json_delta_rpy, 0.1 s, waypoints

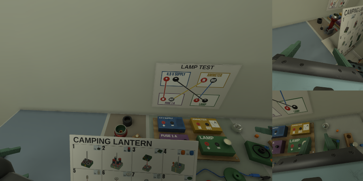R 614 -382 194, 70 21 -69, 33 -94 5, 44. L 201 447 199, 76 -37 -53, -45 -89 -4, 110. Base. Camera 134 27 629, 77 25 -58, 31 -95 0

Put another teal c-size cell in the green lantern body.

{"right": {"position": {"x": 13.9, "y": -102.1, "z": -53.6}, "rotation": {"roll": 1.8, "pitch": -2.2, "yaw": -20.2}}, "left": {"position": {"x": 0.2, "y": 0.1, "z": -0.1}}, "base": {"forward": 0.1, "left": 0.5, "turn_left": 0.0}}
